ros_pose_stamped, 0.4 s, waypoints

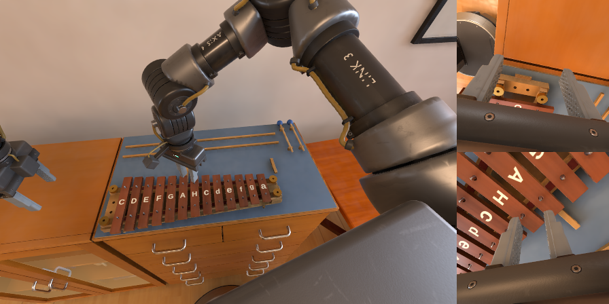R 468 -49 1038, -5 1 -100, 78 63 -3, 28. L 516 293 1097, -1 0 -100, 96 -26 0, 69. Base. Camera 123 -30 1522, 60 -25 -76, -39 -92 0
right_pose: {position: {x: 0.4679, y: -0.0490, z: 1.0376}, orientation: {x: -0.432, y: -0.902, z: 0.006, w: 0.023}}
right_gripper: {position: 0.0277}
left_pose: {position: {x: 0.5160, y: 0.2931, z: 1.0965}, orientation: {x: 0.795, y: 0.607, z: -0.003, w: 0.000}}
left_gripper: {position: 0.0688}
base: {forward: 0.0000, left: 0.0000, turn_left: 0.000}

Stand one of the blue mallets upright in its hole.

right_pose: {position: {x: 0.4911, y: -0.1696, z: 1.0380}, orientation: {x: -0.736, y: -0.675, z: 0.030, w: 0.045}}
right_gripper: {position: 0.0267}
left_pose: {position: {x: 0.5148, y: 0.2934, z: 1.0974}, orientation: {x: 0.796, y: 0.606, z: 0.001, w: -0.002}}
left_gripper: {position: 0.0698}
